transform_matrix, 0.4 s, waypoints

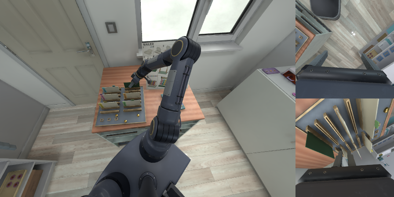R 495 -345 148, 38 47 -79, -47 84 27, 16. L 471 357 301, 0 0 -100, 0 100 0, 110. Base. Head -46 56. Camera 22 -52 755, 39 -40 -83, -72 -69 0
right matrix: -0.796 -0.469 0.383 0.495 -0.267 0.840 0.473 -0.345 -0.544 0.274 -0.793 0.148; gripper: 0.016
left matrix: -1.000 0.000 -0.002 0.471 0.000 1.000 0.001 0.357 0.002 0.001 -1.000 0.301; gripper: 0.110
base: 0.000 0.000 0.000
head: -0.803 0.975

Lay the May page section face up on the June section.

right matrix: -0.625 -0.725 0.288 0.625 -0.640 0.688 0.343 -0.243 -0.447 0.030 -0.894 0.158
left matrix: -1.000 0.000 -0.001 0.471 0.000 1.000 0.000 0.358 0.001 0.000 -1.000 0.301
head: -0.802 0.975
